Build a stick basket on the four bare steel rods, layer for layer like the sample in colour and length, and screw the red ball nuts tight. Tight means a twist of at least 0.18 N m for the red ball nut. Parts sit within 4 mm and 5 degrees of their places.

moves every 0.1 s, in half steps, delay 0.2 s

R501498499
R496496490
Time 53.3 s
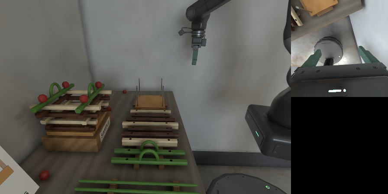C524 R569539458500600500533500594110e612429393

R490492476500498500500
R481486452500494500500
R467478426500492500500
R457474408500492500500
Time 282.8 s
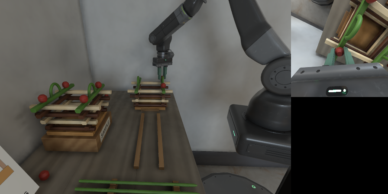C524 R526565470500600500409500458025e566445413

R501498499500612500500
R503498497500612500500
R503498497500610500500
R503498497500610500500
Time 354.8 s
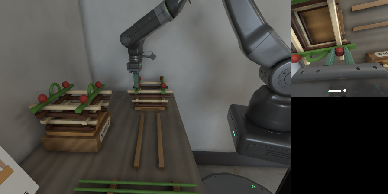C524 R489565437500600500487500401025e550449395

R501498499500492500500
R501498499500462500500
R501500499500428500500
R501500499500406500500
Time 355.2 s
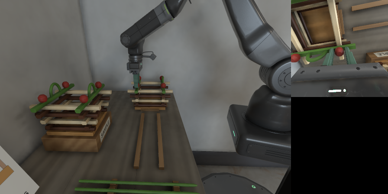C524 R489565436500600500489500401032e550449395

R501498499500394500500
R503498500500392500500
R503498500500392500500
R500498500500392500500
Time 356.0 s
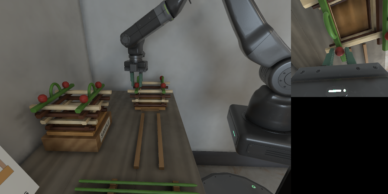C524 R489565436500600500599500483032e550449395

R503498500500390500500
R503498500500392500500
R501498499500392500500
R501498499500392500500
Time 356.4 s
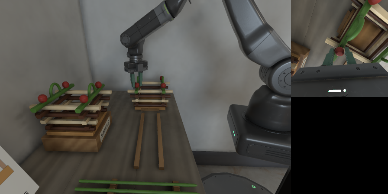C524 R489565436500600500578500562032e550449395

R501498499500392500500
R501500499501392501500
R501500499501392501500
R501498499500392500500
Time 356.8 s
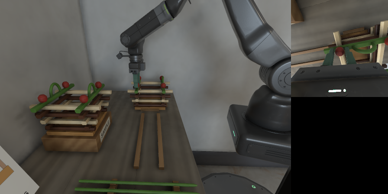C524 R489565436500600499507501600032e550449395

R500498500500392500500
R501498501501392501500
R503498500501392501500
R501498499501392499500
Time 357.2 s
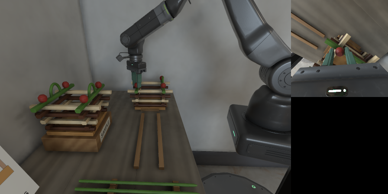C524 R489565436500600499431500572032e550449395

R501498499501390499500
R501500499500390500500
R503498500499394501500
R503498500500406500500
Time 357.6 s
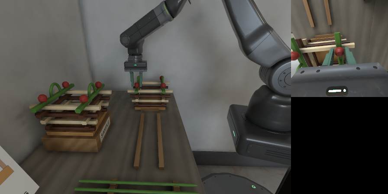C524 R489565436500600500400500496032e550449395

R501498499500424500482
R500500497500456500500
hold
hold
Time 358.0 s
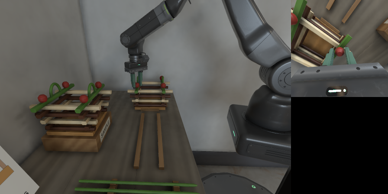C524 R489565436500600500427500432032e550449395

R501498499
hold
R501498499500506500500
R501498499500538500500
R501498499500574500500
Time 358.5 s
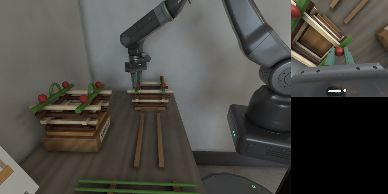C524 R489565436500600500431500427025e550449395

R501498499500594500500
R501498499500604500500
R501498499500608500500
R501498499500608500500
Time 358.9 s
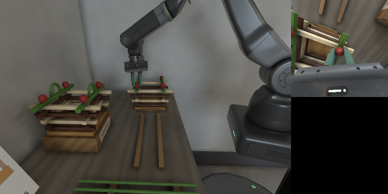C524 R489565436500600500405500468025e550449395

R501498499500608500500
R501498499500608500500
R503498500500608500500
R503498500500608500500
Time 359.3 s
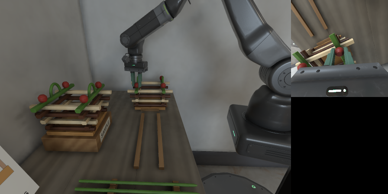C524 R489565436500600500412500548025e550449395

R504498499500610500500
R503498497500610500500
R503498497500608500500
R503498497500608500500
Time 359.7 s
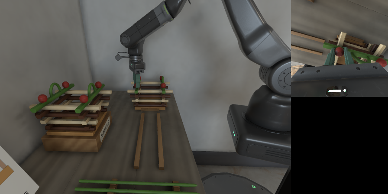C524 R489565437500600500477500597025e550449395

R503498497500608500500
R503498497500608500500
R503498497500608500500
R503498497499608499500
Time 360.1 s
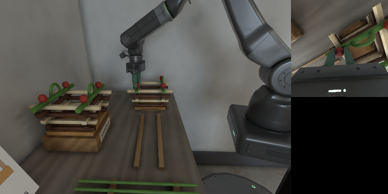C524 R489565437500600500557500582025e550449395

R503498497499608499500
R503498497500608500500
R503498497500610500500
R503498497500610500500
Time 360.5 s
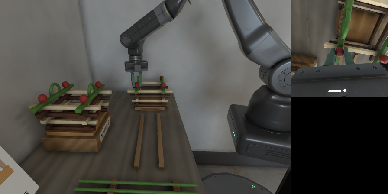C524 R489565437500600500599500513025e550449395

R503498497500608500500
R503498497500608500500
R501498499500608500500
R501498499500606500500
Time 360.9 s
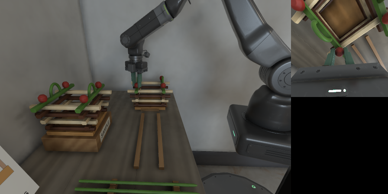C524 R489565437500600500576500435025e550449395

R501498499500594500500
R501498499500578500500
R501498499500546500500
hold
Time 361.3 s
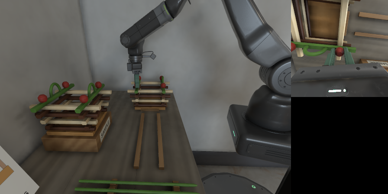C524 R489565437500600500507500400025e550449395

hold
hold
R501498499500500500515
R501498499500500500507
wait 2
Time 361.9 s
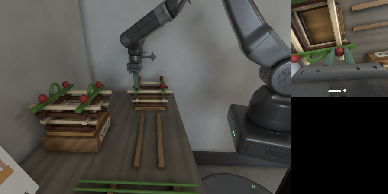C524 R489565437500600500487500401025e550449395

hold
hold
R501500499500480500500
R501500499500442500500
